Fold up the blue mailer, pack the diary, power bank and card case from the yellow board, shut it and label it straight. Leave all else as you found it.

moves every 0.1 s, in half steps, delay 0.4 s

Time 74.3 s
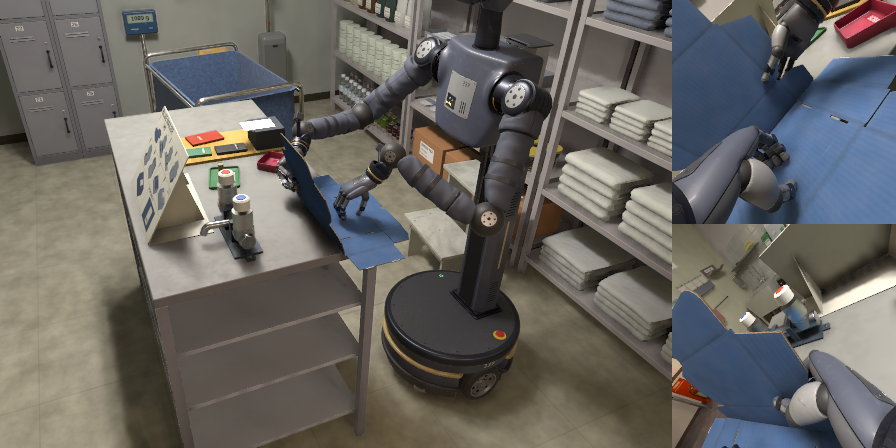C533 R473703614548531418413529460000t516538624i522550626m505550625r487548622l473548609e523692723 L515720604499600501600501507028t515472623i521429625m504429625r487427622l473425609e604702568

R488506493507500484500 Li501494501
Lt499510501
hold
Lt500506500i500496500
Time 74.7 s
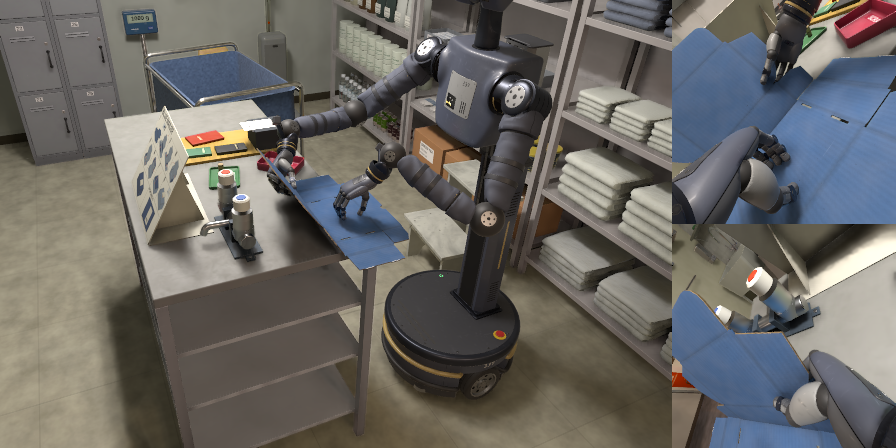C533 R468706612555527421423554465000t515538624i522550626m505550625r487548622l472548609e517687715 L515720604500600501600500508034t515477624i521430626m504427625r487427622l473425609e604702568

hold
L504508498t500512499i500488499m500489500r500491500l500494500
L504486498t500518499i500482499m501484500r500487500l500490501
R496498498 L500470496500508496500t500511500i500482499m501482500
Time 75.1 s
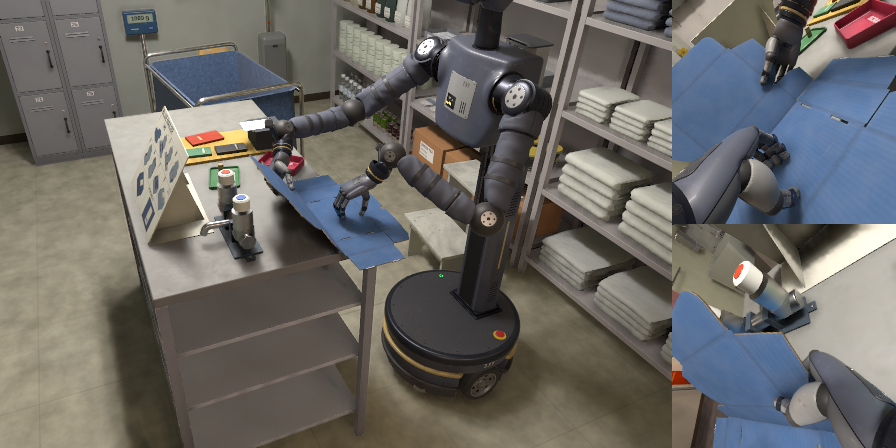C533 R467706612557526422426558466000t515538624i522550626m505550625r487548622l472548609e517686713 L515720604499600501600500508041t515483625i522427626m503427625r487427622l473425609e604702568

R494500498 L496468494500518498500t500501500i500494500m501491500
R494502498 L496478492500520500500t500495500i499504500m500501500l500497499
Lt500495500m500505500
Li500505500
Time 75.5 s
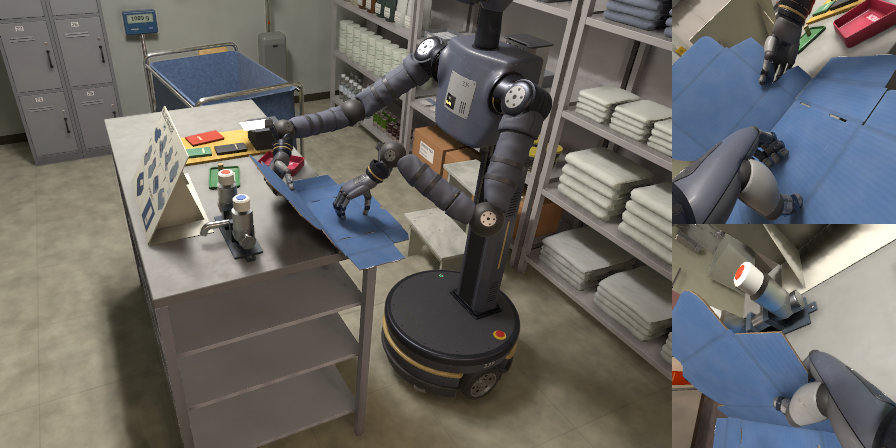C533 R467706611556526422426558466000t516538624i522550626m505550625r487548621l473548609e517686713 L515718604501600500600499507067t515496624i522413625m504415626r487418622l473417610e603701567

Ll500499500
hold
R498504500502500496500t501518493i498489496m500498499r501496498 L498500498500506500500
R494508496506500490500t499500500i500501500m500499500r500499500 L496500494500514500500
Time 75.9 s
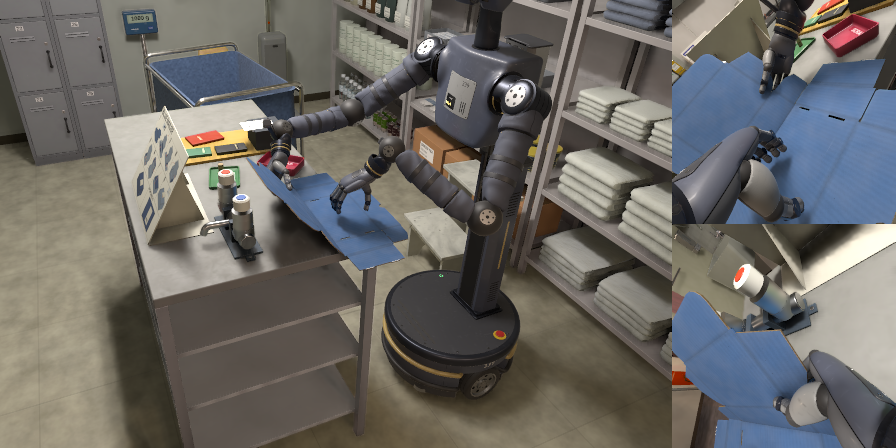C533 R466706611556526422426558466000t516538624i522550626m505550625r487548621l473547608e516685712 L515714602502600500600499497065t514493624i521413625m504413625r487414622l472413609e602699565

R494506496505500488500t500498500i500501500m500502500r500502500l500502500 L494500490500524500500
Rt500498500i501506502m500503500r500503500l500503500 L491500488500532502500
R492498510502500498500t500498499i501507501m500505500r500504500l499505500 L489500486500538502500
R481492527t500494499i500512500m500510500r501507499l499512501 L489498486500540500500
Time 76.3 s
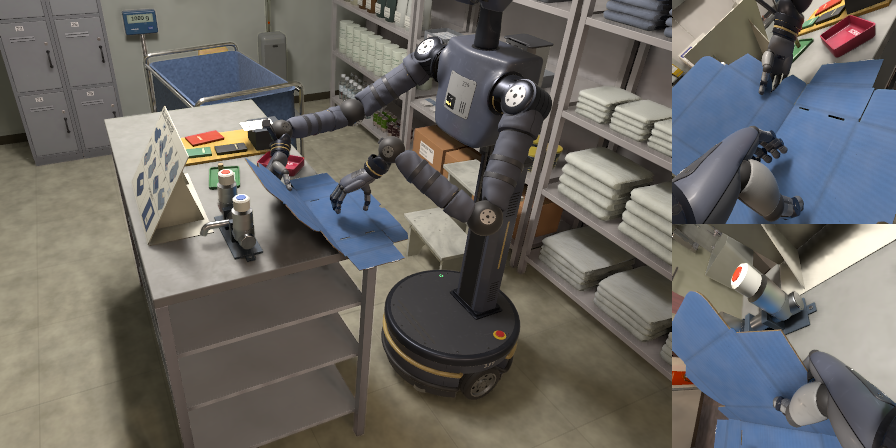C533 R465707611557526422428561467000t516537624i521551626m505550625r487548621l473547608e516684711 L514714602502600500600498492063t515493624i521415625m504414625r487414622l472412609e602698564

R464486548t500486500i500518499m500512500r500517501l499521501 L489498486500540500500
R453482564t500479501i500522499m500521501r500526501l500526501 L489500486500538502500
R453480566502500504500t500477501i500524499m500522501r500529500l500523501 L487500487502538502500
R465484558506498508500t500485500i500517499m499517500l501516500 L489500486500538500500
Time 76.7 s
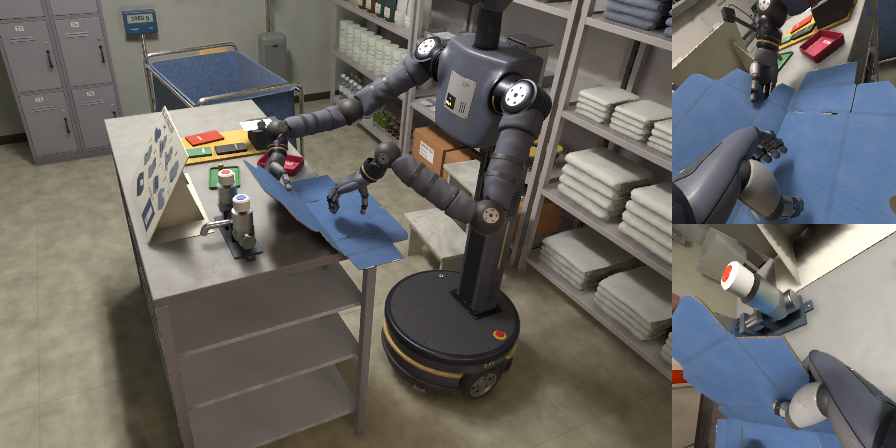C533 R463706613558525423430564468007t515533624i522556627m505555625r487552621l472553609e514683710 L512714599501600500594499466063t515493624i521415625m504414625r487414622l472412609e601694559

R482492541511492514500m499512499 L489500486500538500500
R499502522517488521500l500506499 L489500486500538500500
R513508511521486527500r500501500 L489502486500538502500
R516508507521486529500m500501500 L491506488500534502500
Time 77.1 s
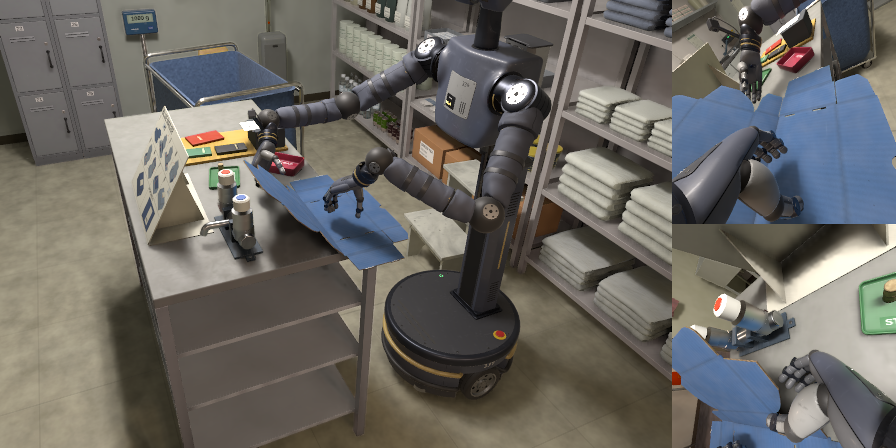C533 R454703626558528423428563469056t515510625i521582626m505579626r487583622l472582610e512679715 L509714596501600500580499441063t515493624i521415625m504414625r487414622l472412609e598690556

R516508509521486529500e495488522 L494516492500524500500
R516508509523484529500 L496530496500512500500
R516508507523484529500 L500538498500504500500
R518508507521486529500 L502534498
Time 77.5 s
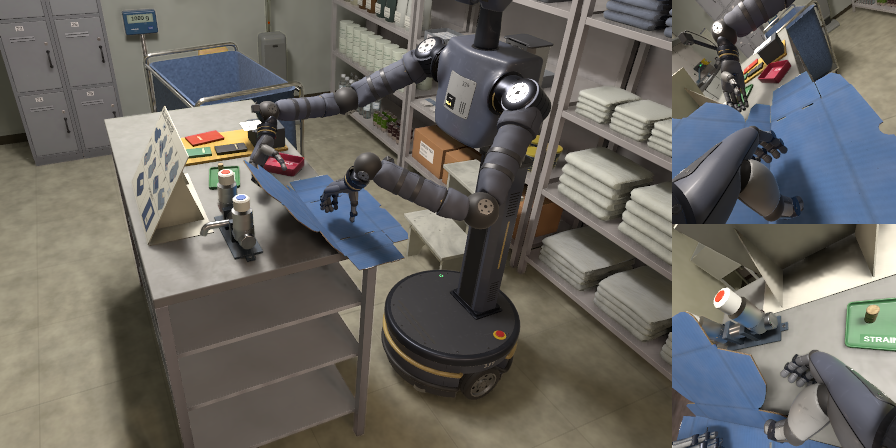C533 R455705630558549434421553470063t515508624i521585625m504585625r487586621l472588609e511677719 L507715594500600500561500421063t515493624i521415625m504414625r487414622l472412609e594686555

R518508507521486529500 L502524500
R516510509521486529500 Lt500499500
R516512505523484529500
R516514505523486529500 Lt501498501
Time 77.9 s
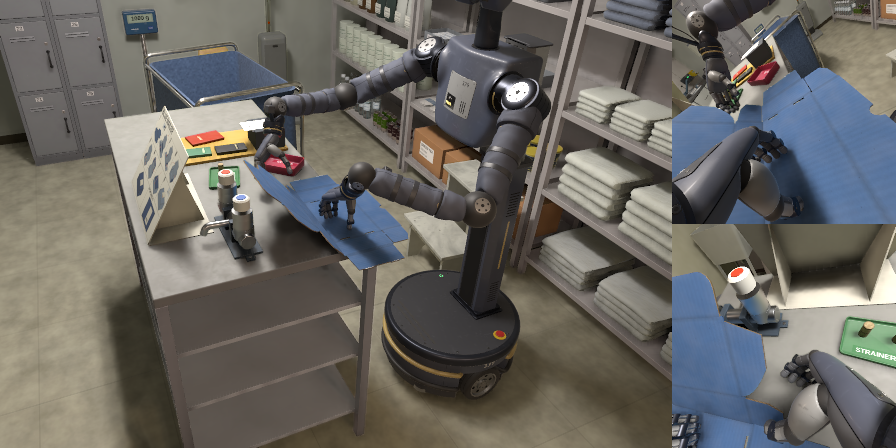C533 R459707632551570450414540469063t515508624i521586625m504586625r487586621l472588609e510674723 L507720593500600500557500418064t515493624i521415625m505414625r487414622l472412609e593687556

R516512505521486527500 Lt501497501
R516512505521486527500 Li499499501m499499501
R518518501521486525500 Lt501497500
R524528493517488521500 Lt501496500
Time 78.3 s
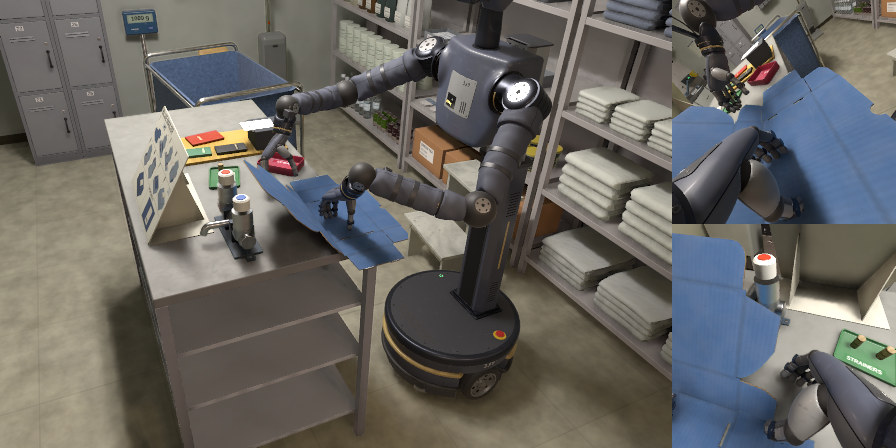C533 R462710635538587468410526465063t515508624i521586625m504586625r487586621l472588609e510673726 L506720593499600500557500418064t514494624i521415625m504415625r487414622l472412609e593687557

R536530494511494514500
R550520508 Lt502496500
R559510521500500502500 Lm500499501
R565502525498498504500e516504547
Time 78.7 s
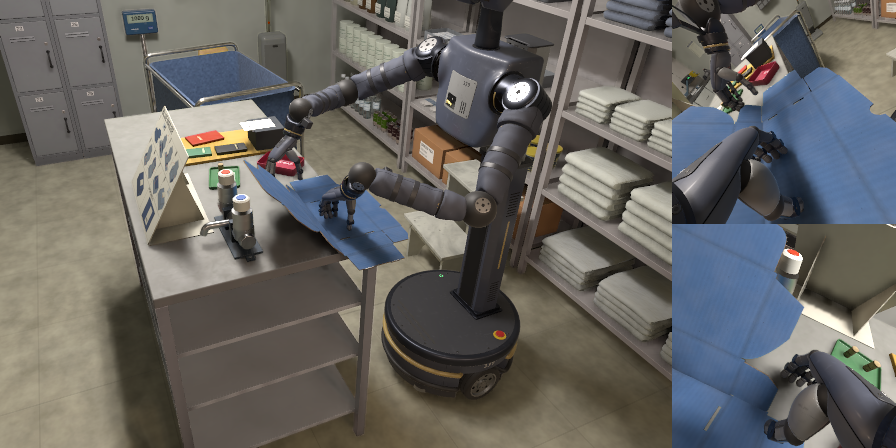C533 R466714636523596485410515459063t515508624i521586625m504586625r487586621l472588609e510674727 L507720593499600500557501418063t514493624i521415626m504415625r487414622l472412609e593687557

R569498517498498508500e514504539
R570494501501500514500i500499501 Lt502495500i500499499
R567492483503500516500
R560492465505498516500i499498501
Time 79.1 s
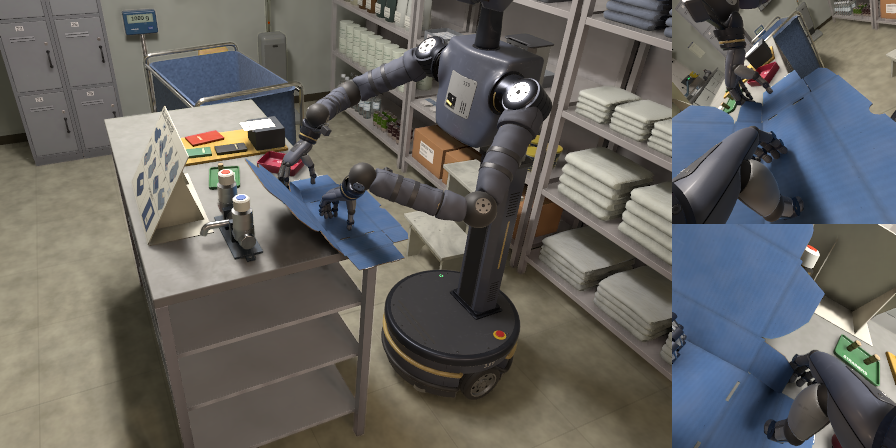C533 R479716640518597486410511459063t515508624i521586625m504586625r487586621l472588609e514676734 L507720593499600500557501418063t514493624i521415626m504415625r487414622l472412609e594687557

R548494452505498518500
R537498440507500518500i500498500 Lt503494501m500498501
R521504433509500518500
R503512430511500520500e494506412
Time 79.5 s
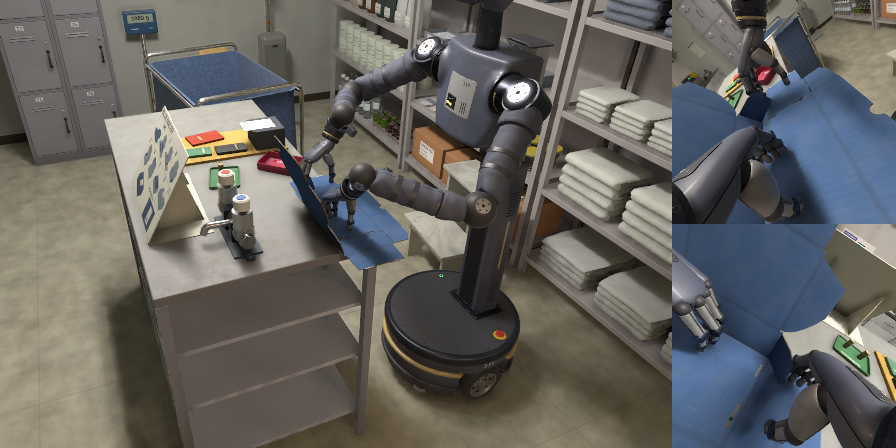C533 R493714637507599487409501459063t515508624i521586626m504586625r487586621l472588609e515679734 L507720593499600500557501418064t515493624i521414625m504415625r487414622l472412609e593688556

R485516433509502516500
R467520441504500510500
R472506463500500504500i501501500 Lt502494500m499499500
R502478490
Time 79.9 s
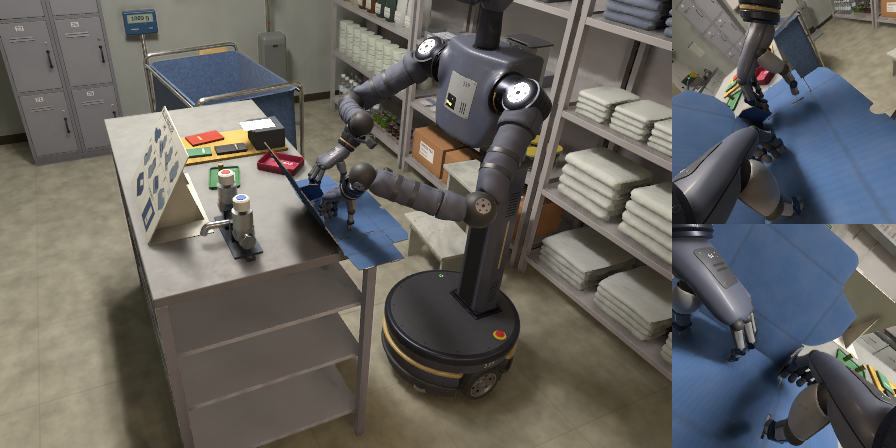C533 R497715624493600493409491458062t515508624i521584626m504586625r487586621l472588609e514683718 L507720593499600500557500418064t515493625i521414625m504414625r487414622l472412609e593687556

R522444509496500506500
R525416519495500512500i500502499e484478511 Lm499499501
R523408523491498516500e483474513
R527422521489496521500i500501500e487480515 Lt503494500i500501501
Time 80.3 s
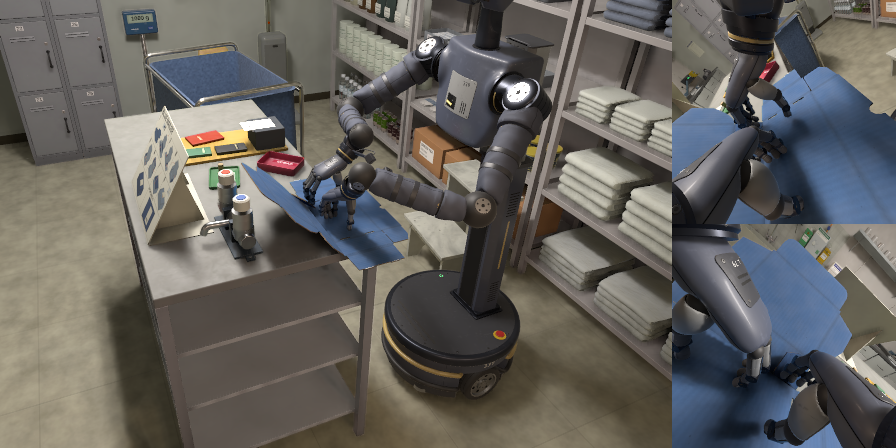C533 R494715616489599495410488459062t515508624i521584626m504586625r487586621l472588609e514682709 L507720593499600499557500418064t515492624i521414625m504414625r487414622l472412609e593687556

R541454518487492523500
R555492513485488525500
R567520511481484527500 Lt503493500m499499501
R569530511481482529500
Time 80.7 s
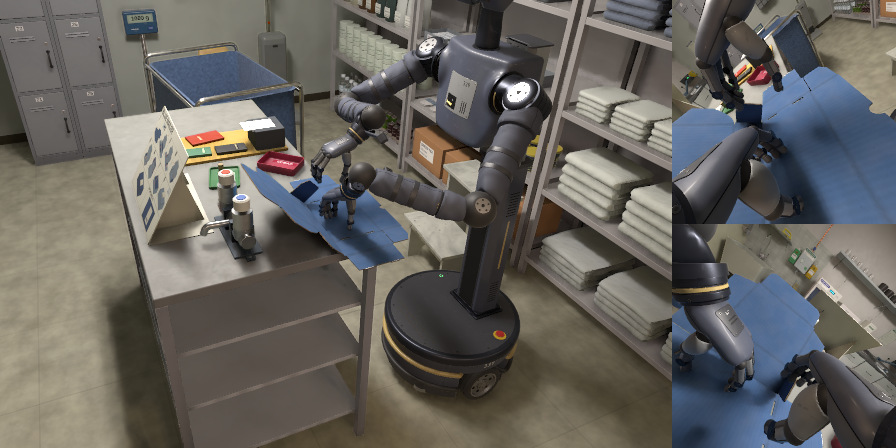C533 R500697620477597488413474459063t515508624i521586625m504586625r487586621l472588609e511678712 L507720593499600499557500418064t515492624i521414625m504414625r487414622l472412609e593687556

R570532509481480527500e526530535
R568530509479482527500e526528533 Lm499500501
R568530509479482527500e529530531
R569530511481482529500e531530529
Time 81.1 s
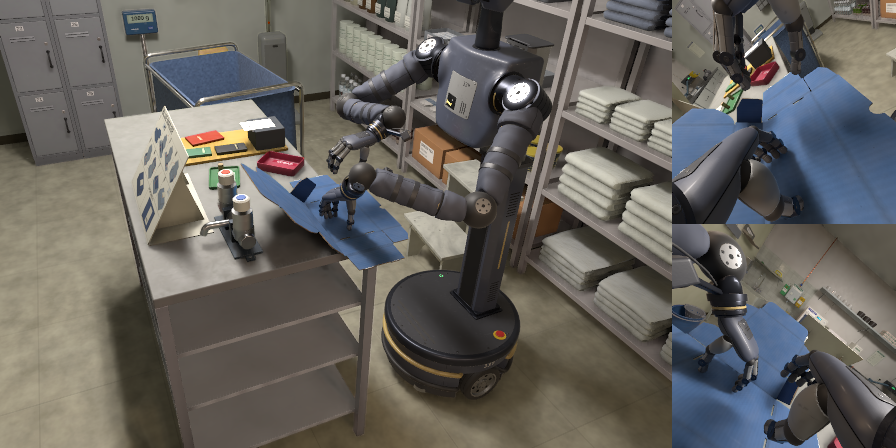C533 R513697623460587473425452455063t515508624i521586625m504586625r487586621l472588609e515684718 L507720593499600500557500418063t515492624i521414626m504414625r487414622l472412609e593688556

R562528509481482527500e527524523 Li501501499
R552524508483484523500
R536518504489490515500 Lm500500501
R514508501494496506500
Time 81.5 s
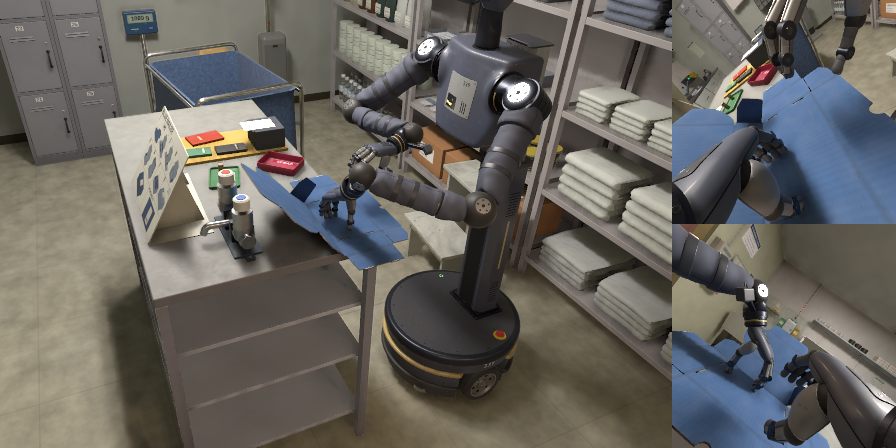C533 R528703624448573455444431454063t515508624i521586625m504586625r487586621l472588609e521690725 L507720593499600500557501418063t515492624i521414626m504414625r487414622l472412609e593687556

R500502498 Li499499501
hold
Lt503493501
hold
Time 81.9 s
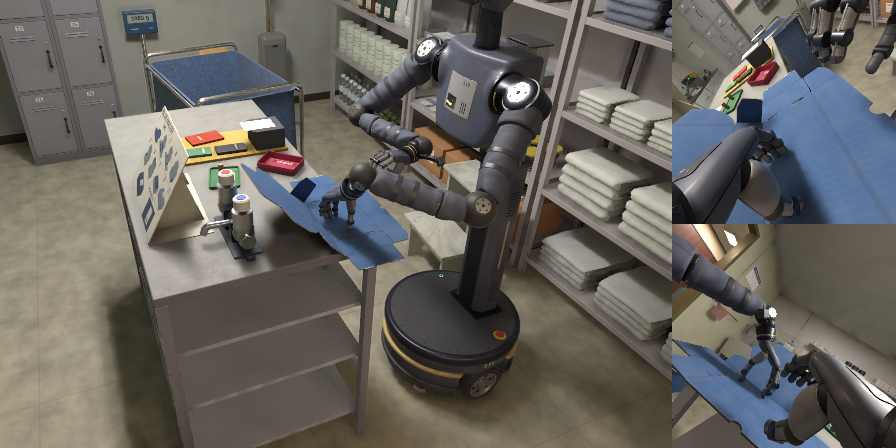C533 R537706625444561445456421457063t515508624i521586625m504586625r487586621l472588609e525693727 L507720593499600500557501418062t515492624i522415625m504414625r487414622l472412609e593687556

hold
R496502496 Lt503493500
Lt501495500m500501500
Lt500491500i500503500m500503500
R496500498 Lt501486499i500506500m500504500
hold
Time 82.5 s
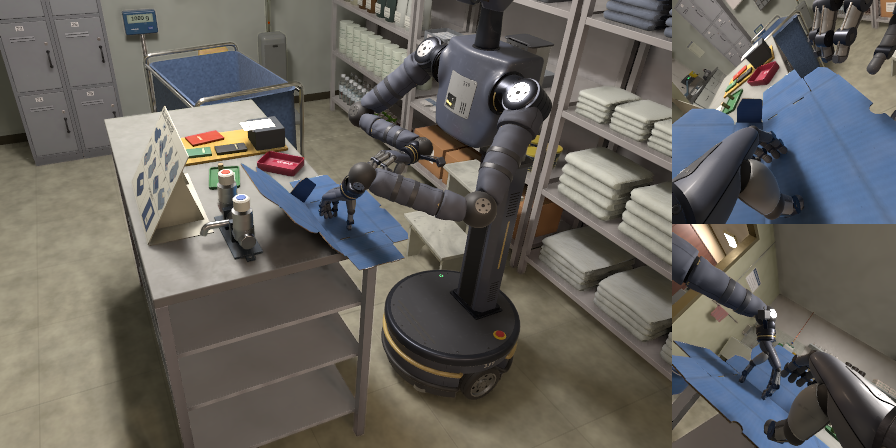C533 R536706625444561445456421457063t515508624i521586625m504586625r487586621l472588609e525693727 L507720593499600500557500418063t515492625i521414626m504414626r487414622l472412609e593687556

R496506498 Lt501487499
R498526500 L502522498t500492500m500502500
R500548500 Lt500496500i500503500
R500572500e512512501 Lt500499500i500501500m500501500
R494584496e512512495 Lt500501500m500500499
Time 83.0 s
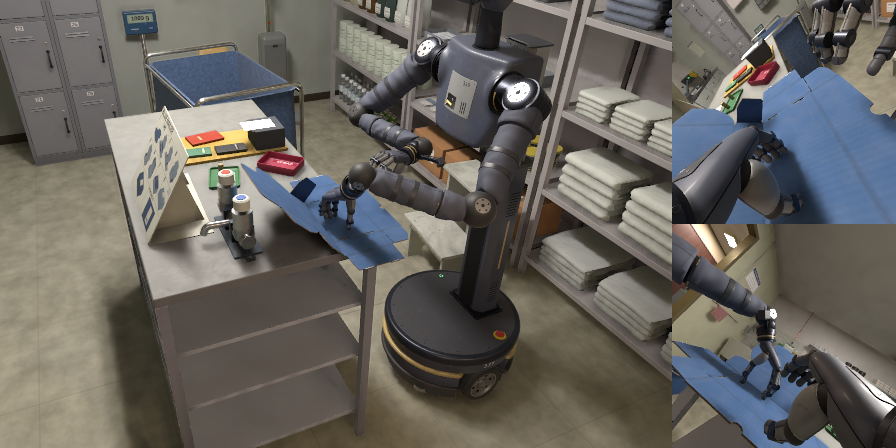C533 R536706625444561445456421457063t515508624i521586625m504586625r487586621l472588609e525693727 L506720593499600500557500418057t515488624i521416626m504415625r487414622l472412609e593687557

R471556485e500500494 Lt500502500m500499500
R453514476e486488493 Li500499500
R459474482e478480497 Lt500503501
R480450491e480482501 Lt500503500
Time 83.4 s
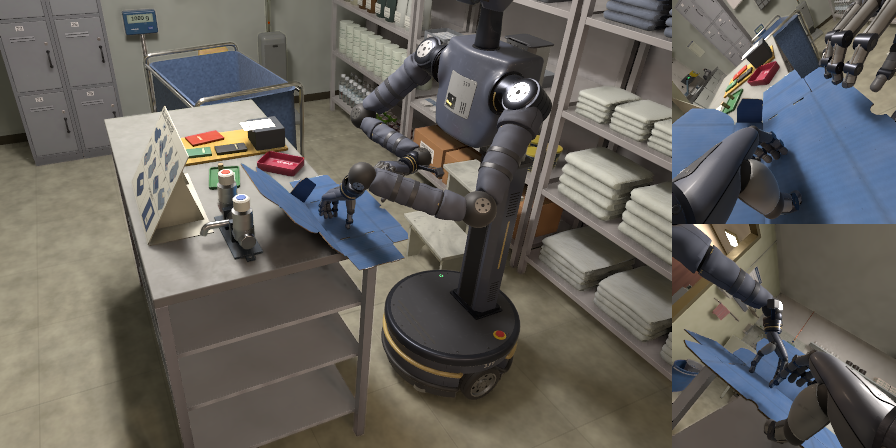C533 R536719625444561445456421457063t515508624i521586625m504586625r487586621l472588609e528695727 L506720593499600500557500418055t515487624i521417626m504416625r487414622l472412609e593687557

R490440494e482482501
R484440491e482480499 Lt500504500
R473444487t499504500e478478495
R465450484t499507501e476476495
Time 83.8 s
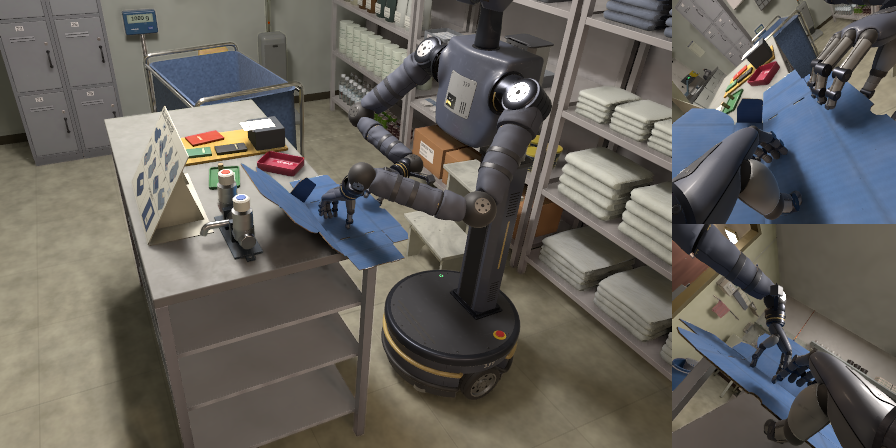C533 R529717622444562445456421457064t515506624i521586625m504585625r487586621l472588609e524692727 L506720593499600500557500418056t515487624i521417626m504415625r487414622l472412609e593687557

R455460478t499509501e476474493
R447472474t499511501e478472493
R443486473t499514500e480476495
R441498473t499515500e484480493
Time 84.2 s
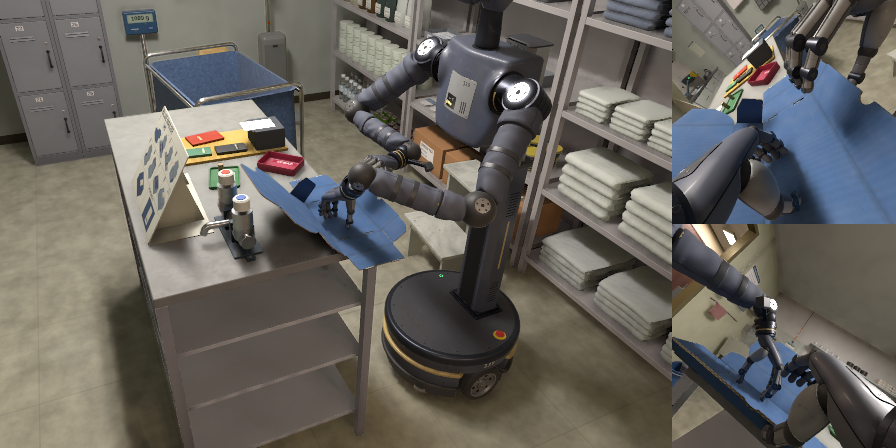C533 R525705620444562445456421457070t516501624i521586625m504585625r487586621l472588609e520688726 L506720594499600500557501418056t515487624i521417625m504415625r487414622l472412609e593688557

R441514473t499516500e488486493
R449522476t499515500
R484510493
R523492511
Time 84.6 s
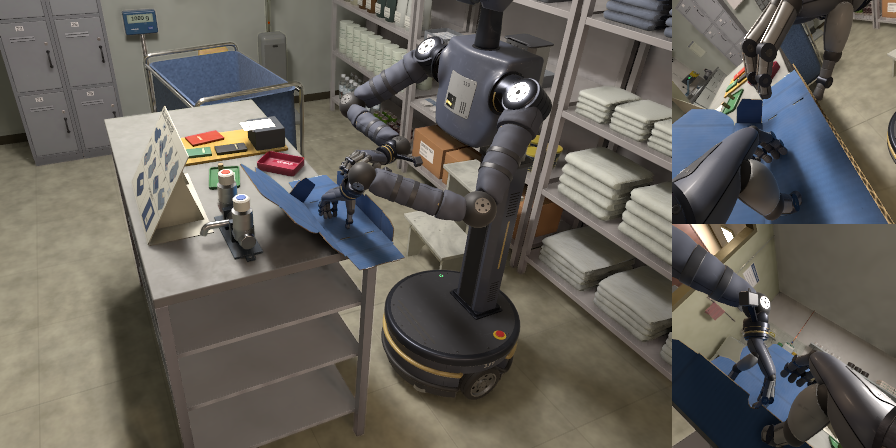C533 R514701615444562445456421457067t516503624i521586625m504585625r487586621l472588609e516683724 L506720594499600500557501418056t515487624i520416625m504415625r487414622l472412609e593687557

R545490524t499502500
R547498530502502500500t499498500e511510512
R522510547508506494500t499495500e507500528
R495514564511512487500t499494500e504490548
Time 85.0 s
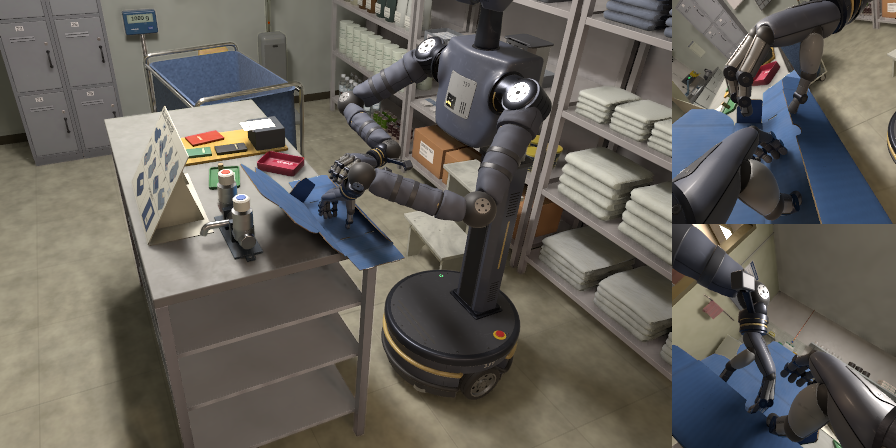C533 R511702613444562445456421457053t515517624i521586625m504585625r487586621l472588609e515683724 L506720593499600500557501418056t515487624i520416625m504415625r487414622l472412609e593687557

R481518573513514485500t499494500e505484558
R479518571513514485500t500495500e505480556
R481514557511512487500t500496500e504482546
R486510543508510490500t501498500e504486534
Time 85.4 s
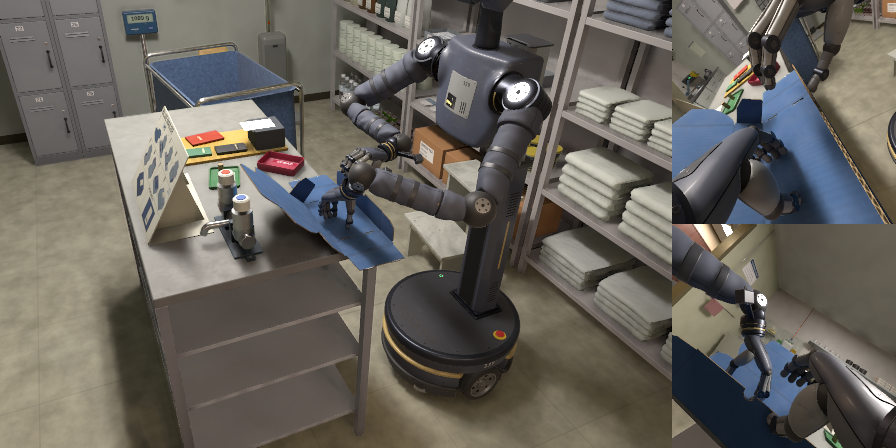C533 R517702624444566450450425456057t514514624i521586625m504585625r487586621l472588609e517683730 L506720593499600500557501418056t515487624i520416625m504415625r487414622l472412609e593687557

R491506522
hold
R498502498502500500500
hold
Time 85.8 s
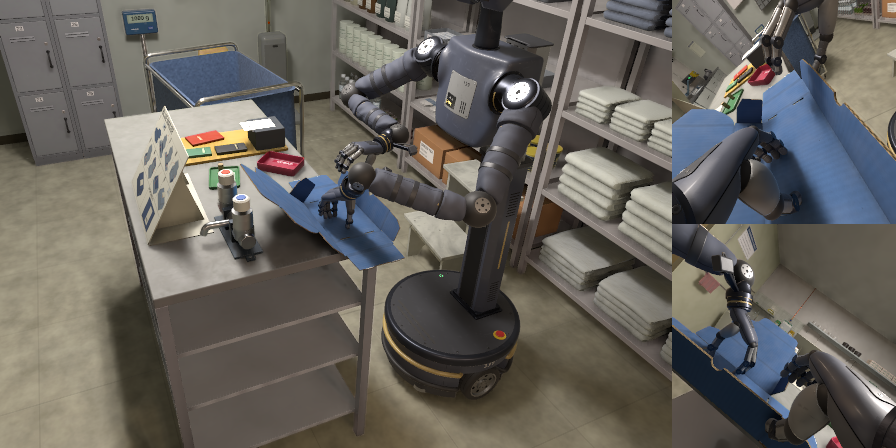C533 R513705637447575460440434455062t514509624i521586625m504585625r487586621l472588609e518679740 L506720593499600500557501418056t515487624i520416625m504415625r487414622l472412609e593687557

hold
hold
hold
hold
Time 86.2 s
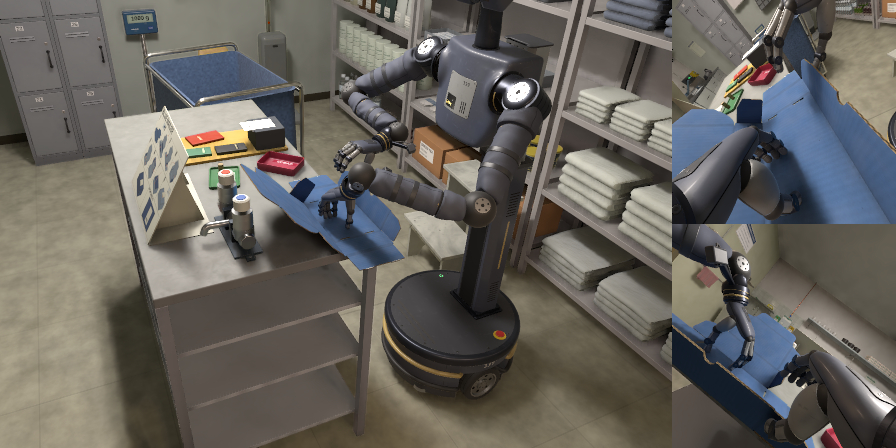C533 R513706638447575461439434455062t515509624i521586625m504585625r487586621l472588609e518679741 L506720593499600500557501418056t515487624i520416625m504415625r487414622l472412609e593687557

R500502498
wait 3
R490502506500506498500t500491500i500508500m500508500r500508500l500507498
R481504519502514498500t500483500i500516500m500517500r500513500l500513495
R473504529502520496500t500481499i500519499m500519500r500516500l500514493
R468504536502524496500r500511500l500510495
R466504540504526496500m500506500r500507500e502498508
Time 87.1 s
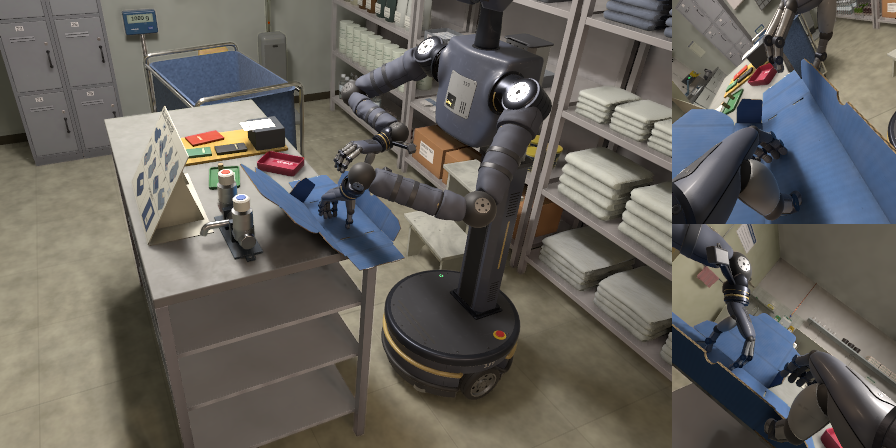C533 R513706639447576462438435456065t515507624i521587626m504587625r487587621l472590609e519679741 L506720593499600500557501418056t515487624i520416625m504415625r487414622l472412609e593687557

R464506536504524496500r500505500e500496506
R463516514502510498500e498490508
R460528494502496498500
R457520480500492502500
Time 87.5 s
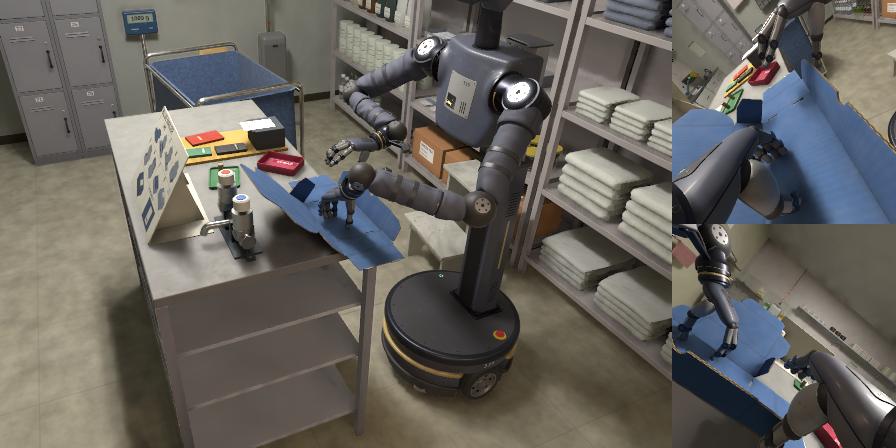C533 R507707647444578472430437466096t515489623i521604625m504605625r487604622l472604602e520679743 L506720593499600500557501418056t515487624i520416625m504415625r487414622l472412609e593687557

R457504474498496506500
R465492474494500510500
R471484473493500514500t501500500
R474482465496500508500
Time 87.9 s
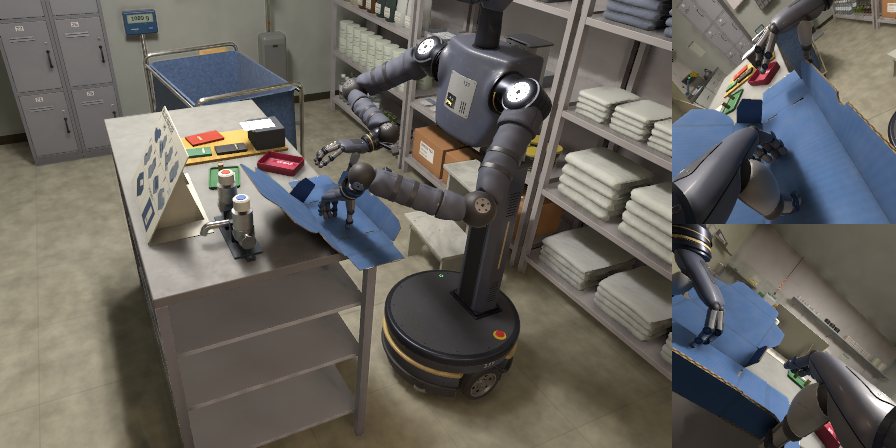C533 R498710648443578474429438467096t515488623i521604625m504606625r487607622l472605602e519677745 L506720594499600500557501418056t515487624i520416625m504415625r487414622l472412609e593687557

R474482451500500498500e478496457
R483484441502500492500
R497484438504500492500
R511490439504500494500
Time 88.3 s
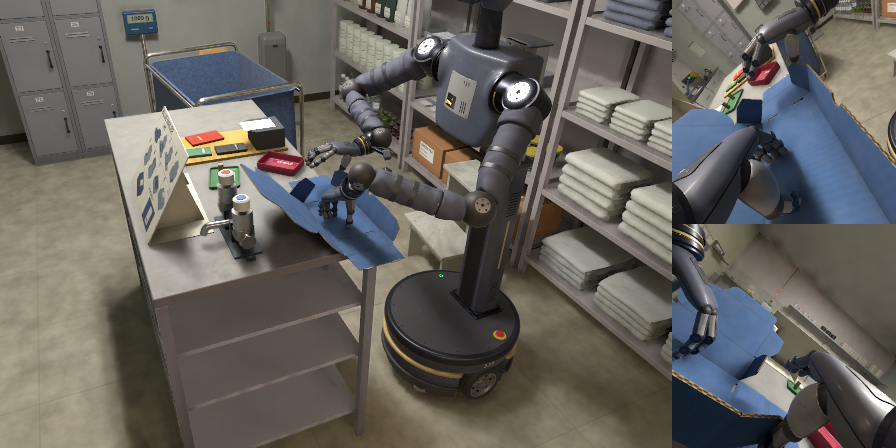C533 R492707642438573471434432469096t515487623i521604625m504606625r487607622l472605602e518678741 L506720594499600500557500418056t515487624i520416625m504415625r487414622l472412609e593687557

R519496443504500496500e493514436
R530506449502504496500e501520434
R540518456502508494500t501501500e509526436
R547530470505510488500
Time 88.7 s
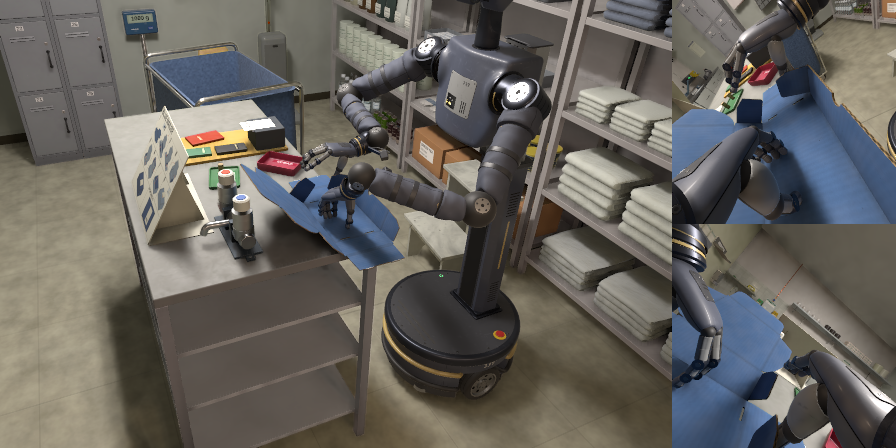C533 R491704629442577473431436468096t515487623i521604625m504606625r487607622l472605602e514679729 L506720594499600500557501418056t515487624i520417625m504415625r487414622l472412609e593687557

R545528482507508484500
R523482485509498484500
R495432486507490484500
R482412491507482484500e462446506
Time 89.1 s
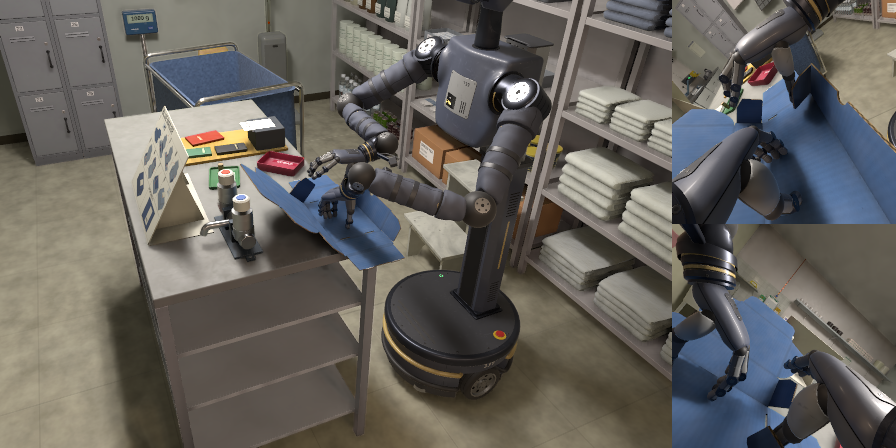C533 R499707621445580477426440469096t515489623i521604625m504606625r487607622l472605602e515684716 L506720593499600500557501418056t515487624i520416625m504415625r487414622l472412609e593687557

R482422503507480486500t500499500e463442522
R484450535502486496500
R485480569496494506500
R486498591493498512500
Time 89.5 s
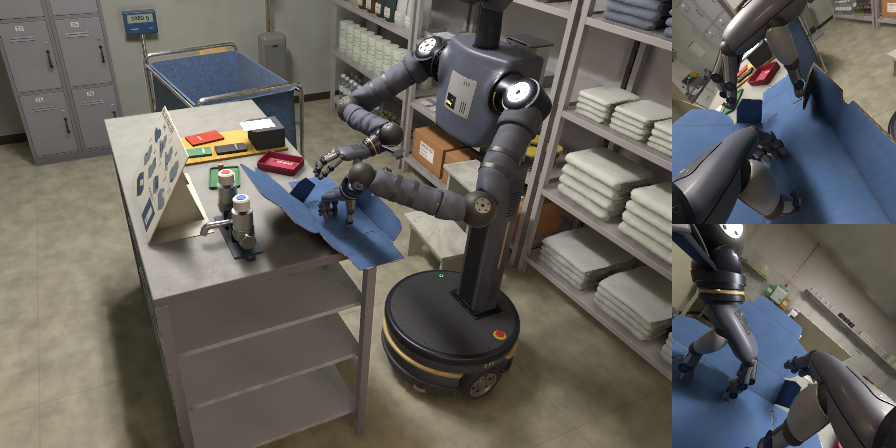C533 R501698618456587479421451462096t515489623i521604625m504606625r487607622l472605602e512679713 L506720593499600500557501418056t515487624i520416625m504415625r487414622l472412609e593687557

R487506599489500517500e528488621
R488518597489500519500e538484626
R490530593487498521500e550482624
R492544588487496523500e558478619
